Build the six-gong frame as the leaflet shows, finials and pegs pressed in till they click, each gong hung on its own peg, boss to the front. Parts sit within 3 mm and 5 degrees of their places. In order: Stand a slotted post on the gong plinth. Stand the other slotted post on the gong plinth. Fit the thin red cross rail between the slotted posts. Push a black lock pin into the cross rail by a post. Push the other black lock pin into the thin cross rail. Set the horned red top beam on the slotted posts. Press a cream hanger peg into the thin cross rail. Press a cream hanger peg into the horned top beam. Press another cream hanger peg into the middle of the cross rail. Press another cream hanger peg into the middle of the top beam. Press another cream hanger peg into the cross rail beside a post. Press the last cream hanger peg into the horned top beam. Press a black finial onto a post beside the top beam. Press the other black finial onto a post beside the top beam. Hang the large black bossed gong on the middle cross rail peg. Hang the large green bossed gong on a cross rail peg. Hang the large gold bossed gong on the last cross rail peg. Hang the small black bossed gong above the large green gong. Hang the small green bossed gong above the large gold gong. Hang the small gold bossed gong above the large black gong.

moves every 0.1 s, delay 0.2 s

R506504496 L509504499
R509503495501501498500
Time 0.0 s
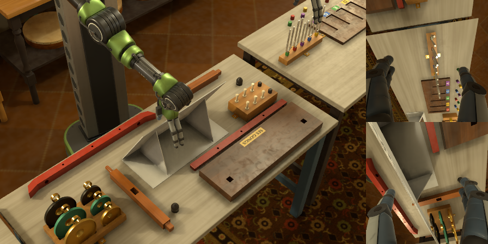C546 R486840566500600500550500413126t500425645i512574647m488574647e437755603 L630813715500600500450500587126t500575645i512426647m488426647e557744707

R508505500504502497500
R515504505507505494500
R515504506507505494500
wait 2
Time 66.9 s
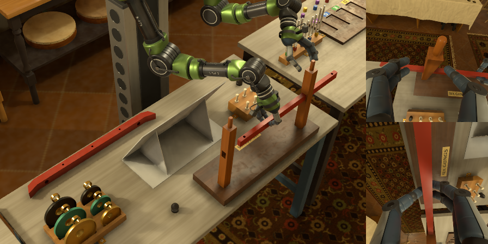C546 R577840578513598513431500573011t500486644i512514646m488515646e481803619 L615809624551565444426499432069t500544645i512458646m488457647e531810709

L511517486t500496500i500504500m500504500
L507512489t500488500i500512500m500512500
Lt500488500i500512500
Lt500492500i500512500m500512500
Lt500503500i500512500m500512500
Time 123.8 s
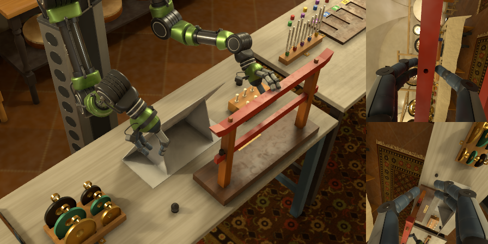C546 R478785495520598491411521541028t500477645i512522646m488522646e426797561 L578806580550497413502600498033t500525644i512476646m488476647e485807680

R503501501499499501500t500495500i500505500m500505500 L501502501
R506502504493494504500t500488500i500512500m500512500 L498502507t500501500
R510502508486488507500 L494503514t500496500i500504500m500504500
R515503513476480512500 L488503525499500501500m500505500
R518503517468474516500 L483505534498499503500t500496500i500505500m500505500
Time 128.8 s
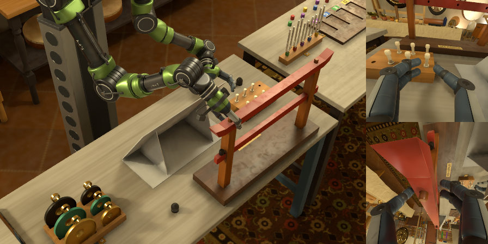C546 R538803543545588513441519578052t500465645i512534646m488534646e439801585 L548875658567522429427500431024t500521646i512480647m488480647e460811696

hold
R504503500 L501504501
R505503500
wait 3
Rt500503500i500497500m500497500 L504504497
Rt500511500i500489500m500488500 L508505493
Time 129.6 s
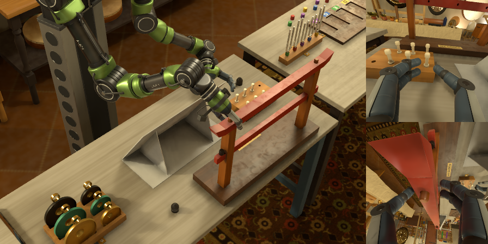C546 R539804543545588513441519578052t500465645i512534646m488534646e440801585 L548876658567522429427500431024t500521646i512480647m488480647e461811696

Rt500512500i500488500 L513506488
Rt500511500i500488500m500488500 L517507485
Rt500501500i500499500m500499500 L519508482
Rt500504499i500498499m500497499 L518508482t500495500i500505500m500505500
Rt500508497i500495498m500494498 L514507487
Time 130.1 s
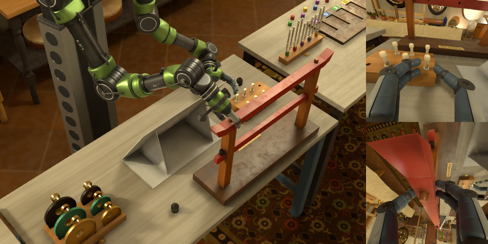C546 R539804543545588513441519578032t500475646i512524647m488524647e440801585 L552877655567522429427500431024t500521646i512480647m488480647e463811697

Rt500510497i500493498m500493498 Lt500495500i500506500m500505500
Rt500511497i500491498m500491498 L504504497t500495500i500506500m500506500
Rt500510497 Lt500495500i500506500m500505500
Lt500495500i500506500m500505500
Lt500494500i500506500m500506500
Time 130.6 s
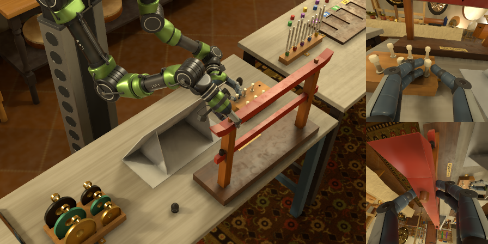C546 R539804543545588513441519578031t500476645i512524646m488524647e440801585 L556878650567522429427500431011t500515646i512487647m488487647e469811697

Lt500500499i500501499
Lt500496498i500504498m500503499
Lt500492496i500507496m500505497
Lt500488495i500510496m500507496
Lt500487495m500508496
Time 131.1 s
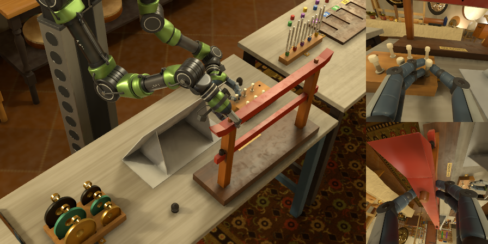C546 R539804543545588513440519578031t500476645i512524646m488524647e440801585 L555878650567522429427500431007t500513646i512489647m488490647e469811697

L502502501t500488495
L502497501
L502491501i500510496
L502482500500501500500
L501475499501503497500
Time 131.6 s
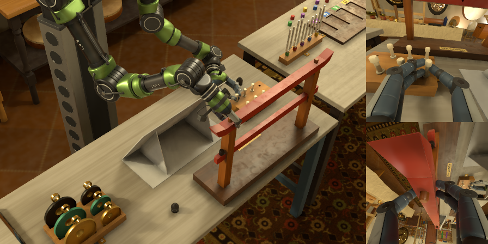C546 R539804543545588513440519578031t500476645i512524646m488524647e440801585 L555877650567522429427500431005t500512645i512489647m488490647e468811697

L500469492503510490500
L499464485506517482500
L498463475509524475500
L498462468510527471500
L497464462511530470500
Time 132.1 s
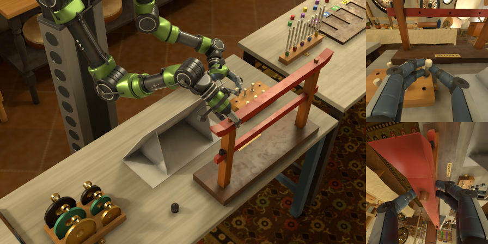C546 R539804543545588513440519578031t500476645i512524646m488524647e440801585 L555865648561518423421512440005t500512645i512489647m488490647e464811697

L497465459511530470500
L498467457511531470500
L499468455511531470500
L499468453511532470500
L499469452510532470500
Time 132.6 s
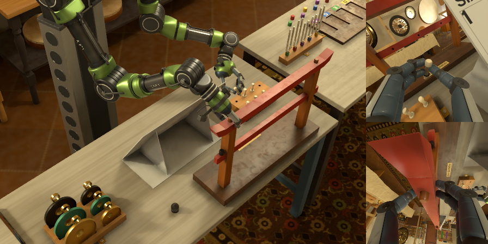C546 R539804543545588513440519578031t500476645i512524646m488524647e440801585 L553850632533512406417552478005t500512645i512489647m488490647e469811696

L499470450509532470500
L499471448508532470500
L497474445508533470500
L496477443507533470500
L493482441506533470500
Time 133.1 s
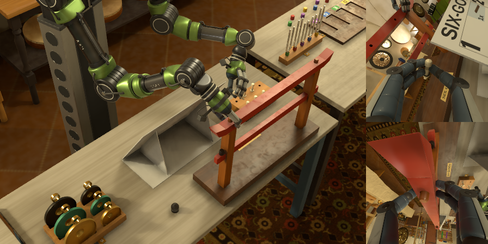C546 R539804543545588513440519578031t500476645i512524646m488524647e440801585 L551838612497519402445582518005t500512645i512489647m488491647e482809691

L490487440505532470500
L486497438504532470500
L484507438504531469500
L484519441503529471500
L487526446502526473500
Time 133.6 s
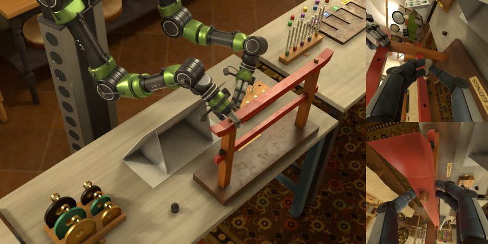C546 R539804543545588513440519578031t500476645i512524646m488524647e440801585 L546832589466535413495592539005t500512645i512489647m488491647e495803678

L496525455502520478500
L504519464501515484500
L510511474501509490500
L512506482
L510504489
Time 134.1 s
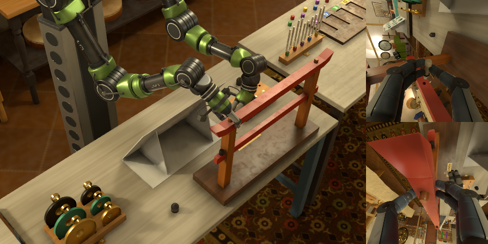C546 R539804543545588513440519578031t500476645i512524646m488524647e440801585 L543840572454549426534587537005t500512645i512489647m488491647e500797664

L507503494
hold
hold
L503502499500499500500
hold
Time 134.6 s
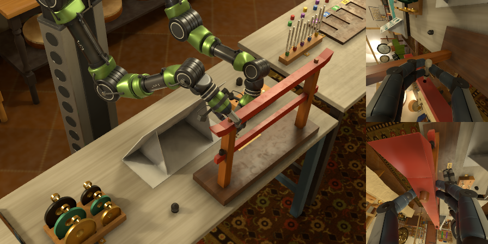C546 R539804543545588513440519578031t500476645i512524646m488524647e440801585 L545841567454552428539585536005t500512645i512489647m488491647e503793660

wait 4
L502501500
hold
hold
hold
L503500499501498501500
L504499497503497502500
L505499496503497503500
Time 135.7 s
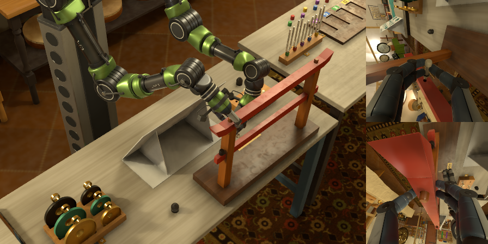C546 R539804543545588513440519578031t500476645i512524646m488524647e440801585 L546841567454552428539585536005t500512645i512489647m488491647e503793659

Rt500509498m500490497 L505501495502498502500
L506502495
L506502495
L506502496
L505502496
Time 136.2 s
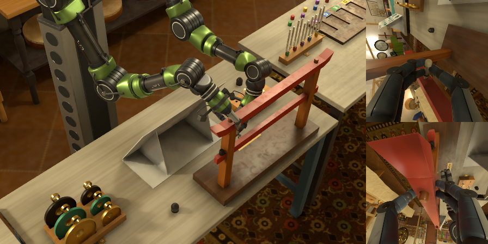C546 R539804543545588513440519578031t500476645i512524646m488523646e440801585 L547840565455553428536585540005t500512645i512489647m488491647e505791658

hold
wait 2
Lt500490496
hold
hold
Rt500516494i500489496m500488496 L504502497t500484493i500514494m500512494
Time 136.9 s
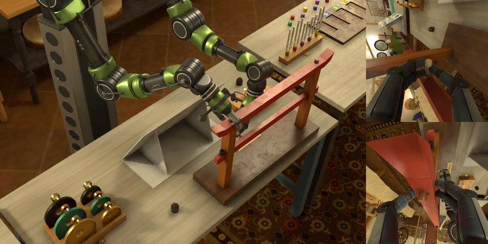C546 R539804543545588513441519578031t500475645i512523646m488523646e440801585 L548840564455553428536584540005t500512645i512489647m488491646e506790657

Rt500521492i500485495m500484495 L506501495t500480490i500518492m500516492
L508501493
Rt500521492i500484495m500483495 L510501491
L510502491
Rm500484495 L510502490
L510501491
